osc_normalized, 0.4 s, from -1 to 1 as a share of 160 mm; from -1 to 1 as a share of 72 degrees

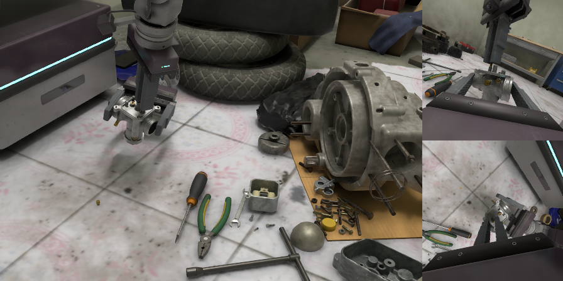R 488 -58 170, -28 15 -95, -81 49 32, 14. L 462 -60 117, 35 -93 5, -92 -34 21, 94. Camera 986 -717 598, -40 75 -53, 87 49 3

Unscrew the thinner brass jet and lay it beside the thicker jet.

[-0.007, 0.004, -0.005, -0.054, 0.025, -0.181, 0.74, 0.000, 0.000, 0.000, 0.000, 0.000, 0.000, -0.53]
